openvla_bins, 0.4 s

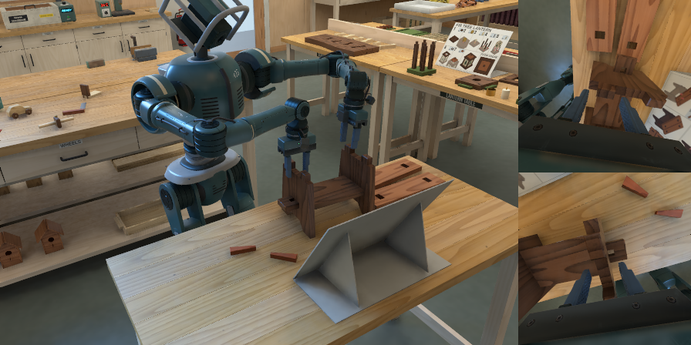R 120 -4 1442, 4 89 46, -91 22 -35, 50. L 304 -105 1542, -4 90 43, 40 41 -82, 56. Base. Camera 1726, -4 -88 -47

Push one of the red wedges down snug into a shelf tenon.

119 85 88 128 112 120 92 127 109 118 128 128 128 129 128 128 128
